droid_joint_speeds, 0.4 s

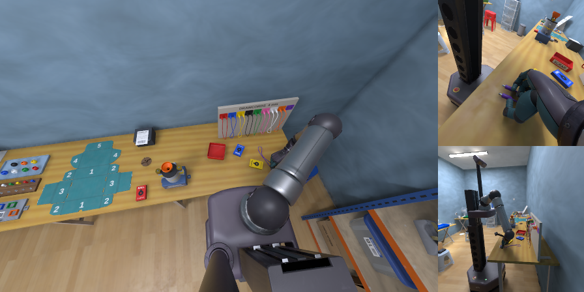R joints 48 82 4 67 5 76 -143, 331 -260 14, -33 3 -94, -17 98 9, 10, tips 17 29 106, 17 65 108, 6 43 74, -10 40 66, -21 39 60. Torso joints 792. Base. Camera 10 144 902, 51 -5 -86, -10 -99 0

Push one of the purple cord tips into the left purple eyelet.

[0.00, 0.05, -0.04, -0.10, -0.03, -0.03, 0.02, 0.90, 0.000, 0.000, 0.000, 0.000, 0.000, 0.000, 0.000, 0.000, 0.000, 0.000, 0.000, 0.000, 0.000, 0.000, 0.000, 0.000, 0.000, 0.000, 0.000]
